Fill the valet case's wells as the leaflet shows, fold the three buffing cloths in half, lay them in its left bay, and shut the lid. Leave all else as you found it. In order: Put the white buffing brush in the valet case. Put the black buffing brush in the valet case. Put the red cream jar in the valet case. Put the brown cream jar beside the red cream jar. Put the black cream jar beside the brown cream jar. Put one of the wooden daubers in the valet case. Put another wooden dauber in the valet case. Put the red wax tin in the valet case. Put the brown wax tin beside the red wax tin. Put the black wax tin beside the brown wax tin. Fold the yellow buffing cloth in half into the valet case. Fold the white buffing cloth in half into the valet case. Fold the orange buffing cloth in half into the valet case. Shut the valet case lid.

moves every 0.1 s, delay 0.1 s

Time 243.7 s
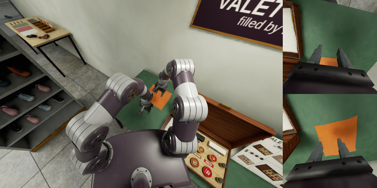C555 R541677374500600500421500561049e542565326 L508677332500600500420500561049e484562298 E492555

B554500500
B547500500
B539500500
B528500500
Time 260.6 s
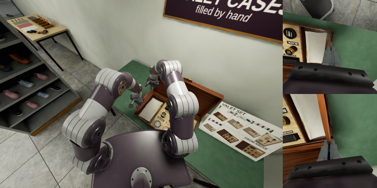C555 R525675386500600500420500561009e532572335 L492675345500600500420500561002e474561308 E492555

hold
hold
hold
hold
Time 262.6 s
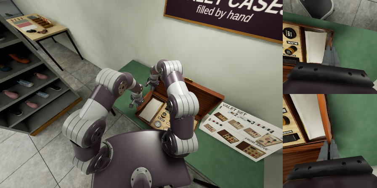C555 R525675386500600500420500561009e533571334 L493675344500600500420500561002e474561307 E492555

hold
hold
hold
hold
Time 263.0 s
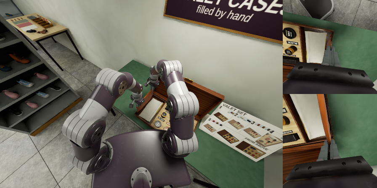C555 R525675386500600500420500561009e533571334 L493675344500600500420500561002e474561307 E492555

hold
hold
hold
hold
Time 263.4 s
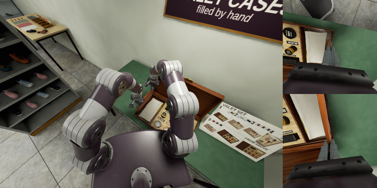C555 R525675386500600500420500561009e533571334 L493675344500600500420500561002e474561307 E492555

hold
hold
hold
hold
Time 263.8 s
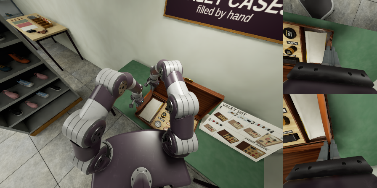C555 R525675386500600500420500561009e533571334 L493675344500600500420500561002e474561307 E492555

hold
hold
hold
hold
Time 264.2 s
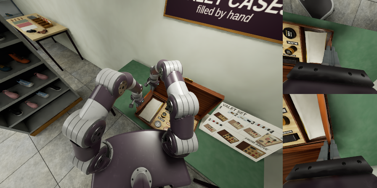C555 R525675386500600500420500561009e533571334 L493675344500600500420500561002e474561307 E492555

hold
hold
hold
hold
R503501498 L503501498
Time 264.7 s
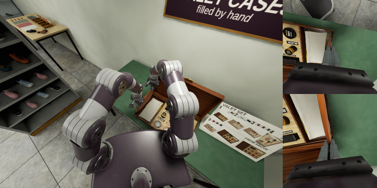C555 R525675386500600500420500561009e533571334 L493675344500600500420500561002e474561307 E492555

R506503497 L507503496
R507504497 L507504496
R505505497 L506505497
R502507498 L503507497
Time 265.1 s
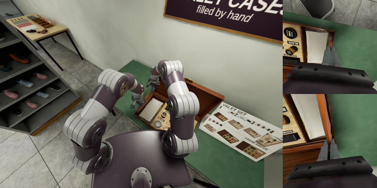C555 R527677386500600500420500561009e534572334 L495676344500600500420500561002e476562307 E492555

R500508499 L501509498
R500509499 L500509499
R500509499 L499509499
R500508499 L499509499
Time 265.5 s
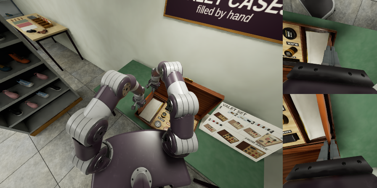C555 R528680385500600500420500561009e534574336 L496680343500600500420500561002e477565309 E492555

R499508499 L499509499
R499509499501500500500 L499509498
R500509499 L500509498
R501507497501500501500 L501508498501500501500
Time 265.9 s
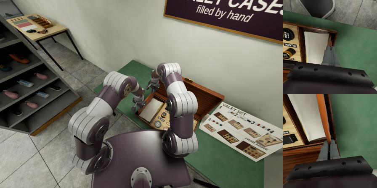C555 R528685385500600500420500561009e534577337 L496684343500600500420500561002e478568310 E492555

R503505496502500502500 L503506497502501502500
R505503495503500503500 L505503495503500503500
R506502494503500503500 L506502494503500503500
R507501494502500503500 L507502493502500502500
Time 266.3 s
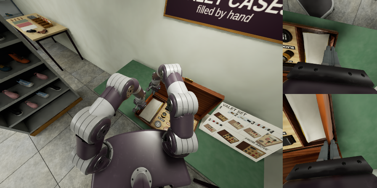C555 R529687384497600502421496561009e536577336 L497687342497600502421496561002e480570310 E492555

R507503494502500502500 L507503493502500502500
R508504493502500502500 L507504493502500503500
R508505493502500503500 L508505492502500503500
R508505492502500503500 L508506492502500503500
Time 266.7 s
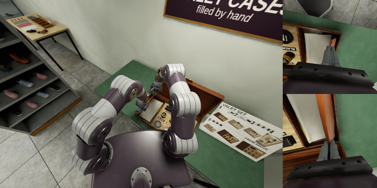C555 R532689382493600506421491560009e539576336 L500689340493600505421491561002e484571308 E492555

R508506492503500503500 L508506492503500503500
R509507492503500503500 L508507492503500503500
R509507492502500503500 L509508492502500503500
R509508492502500502500 L509508492502500503500
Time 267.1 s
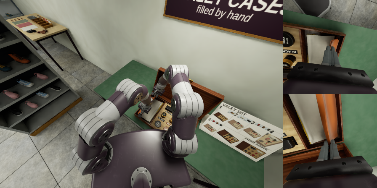C555 R536692379488599509421485560009e542577335 L504692337489599509421486560002e489574306 E492555

R509508493502500502500 L508509492502500502500
R508509492502500502500 L508509492503500502500
R508509492503500503500 L508510492503500503500
R508510492503500503500 L508510492502500503500
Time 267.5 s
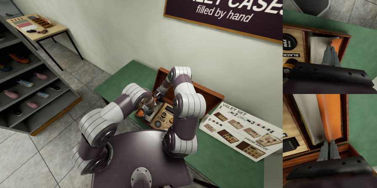C555 R540696376485598512422481559009e546579334 L508696334485598512422481560002e493578303 E492555

R508510493502500503500 L507510493502500503500
R507510493502500502500 L507510493502500502500
R507510494502500502500 L507511493502500502500
R506510494503500503500 L506511493503500503500
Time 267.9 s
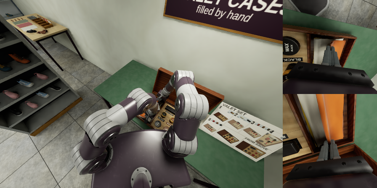C555 R543701373480597515423475559009e550583331 L511701332480597515423475559002e498583301 E492555

R506510494503501503500 L506510494503500503500
R506510494503501503500 L505510495502500503500
R505510495502500502500 L505511495502500503500
R504510496502500502500 L504510496503500502500
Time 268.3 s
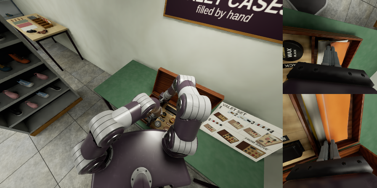C555 R546705372477596518424471558009e553589328 L514705330477596518424471558002e502589299 E492555

R503509496502500502500 L503508496502500502500
R502505497502500502500 L501505497
L500501498501500501500
hold
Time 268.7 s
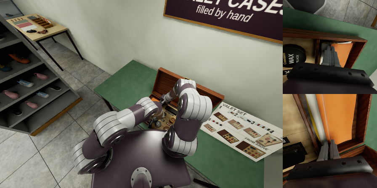C555 R547710370473594521425466557009e555593326 L515709328473594520425466557002e505593297 E492555

hold
R500498499 L500499498
R501497498 L501498497
R502496497499499500500 L502497497
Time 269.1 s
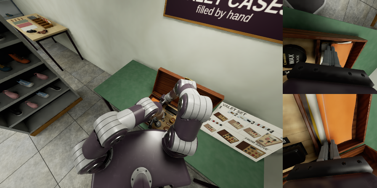C555 R548709370473594521426466557009e556593326 L516709328473594521425465557002e505594297 E492555

R502497497499499500510 L502496497500500499516
R501498498500500500509
hold
hold
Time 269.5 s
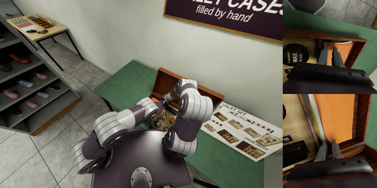C555 R548709370472594520425466557018e556592326 L516708327473594521425466557018e505593297 E492555

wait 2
R499498499
R500495498 L500495498
R501491497 L502491497
R502488497 L503489497
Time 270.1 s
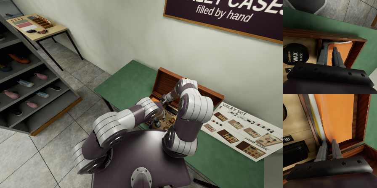C555 R549707369473594520425466557018e556592326 L517707327473594521425466557018e505592296 E492555

R503487496500500499505 L502488496500500500505
R504486496 L502486496
R503485496500500500507 L503485496500500500507
R504483496 L504482496
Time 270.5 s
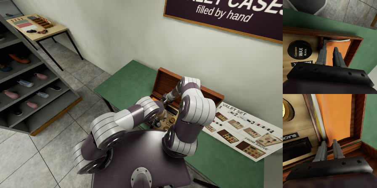C555 R550702368473594521425466557030e557587324 L518702326474594521425466557030e505588295 E492555

R505478495499500499508 L504479495499500500508
R500473497497500496500 L501474498497500497500
R495470501494500493507 L495470501494500493507
R488469506492500490500 L489469507492500490500
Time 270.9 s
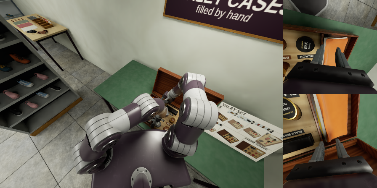C555 R551693367476595518424470558045e556579323 L519693325476595518424470558045e503581294 E492555

R483470510491500489504 L484470511492500489504
R480472513491500490500 L481472513492500490500
R481475513492500490500 L480475513492500491500
R483481511493500491500 L483480512493500491500
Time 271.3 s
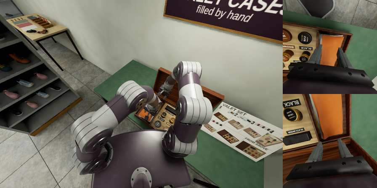C555 R545681372491599506421489560049e548567327 L514681330492599507421489561049e492567297 E492555

R486486509495500493500 L485486509494500493500
R491492506497500496500 L491492505497500496500
hold
hold
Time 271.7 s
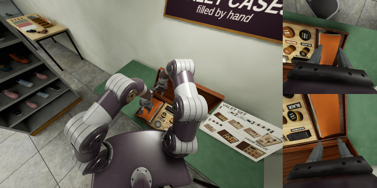C555 R541676376500600500420500560049e542566329 L509676333501600500421500561049e484562301 E492555

hold
hold
hold
B498506497
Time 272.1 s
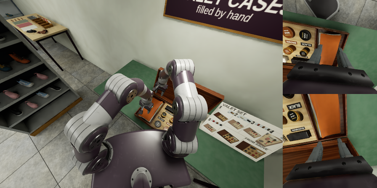C555 R541676376500600500420500560049e541566330 L509676333500600500421500561049e483562301 E492555

B494516491
B490528484
B486538478
B483547473
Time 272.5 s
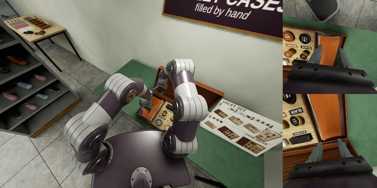C555 R539676375499600500420500560049e541566330 L508676333500600500421500561049e482562301 E492555

R498498498 B481555469
B480560466
B479563465
B478563465
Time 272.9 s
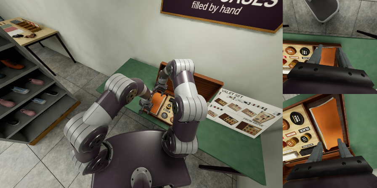C555 R540676376500600500420500560049e543566332 L509676333500600500421500561049e485562303 E492555

B479561465
B480557467
B482551471
B485543476
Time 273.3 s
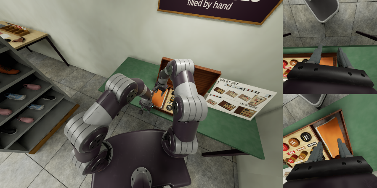C555 R541676376500600500420500560049e542566330 L509676334500600500421500561049e484562302 E492555

B488533482
B492522488
R502500500500500500500 B496510494
hold
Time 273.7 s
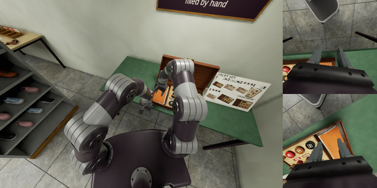C555 R541676376500600500420500560049e543566330 L510676334501600500421500561049e485562302 E492555

hold
hold
hold
hold
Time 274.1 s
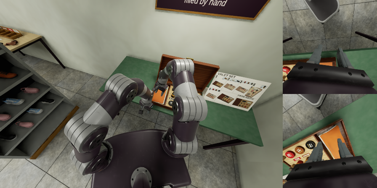C555 R540676375500600500420500560049e541566329 L509676333500600500421500561049e482562301 E492555

hold
hold
hold
R504495501501499499500
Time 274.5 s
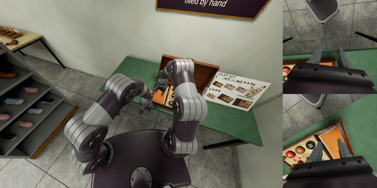C555 R541676376500600500420500560049e541566329 L509676333500600500421500561049e483562301 E492555

R509489503503498498504
R514483505505498497500
R519478507506497496505
R525472510508496495500
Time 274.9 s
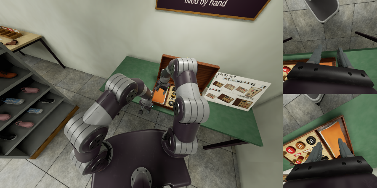C555 R545671377503600505419499558058e543563327 L509676333500600500421500561049e483562301 E492555

R529469512509495494505
R532467512509495494500
R532466512509495494505
R531465514510495493500
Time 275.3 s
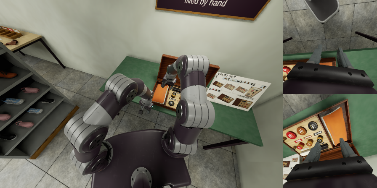C555 R558659383509598518415499552068e547556321 L509676333500600500421500561049e483562301 E492555

R531466515510495493504
R531467517510495493500
R531468518510496494504
R530469520510497494500
